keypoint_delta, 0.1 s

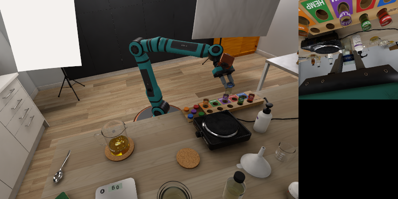R 406 533 796, 18 61 -77, 97 0 23, 31. Base. Camera 1603, -7 59 81, 99 12 0

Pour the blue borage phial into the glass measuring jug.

R565505527530501507470501493 B500500500
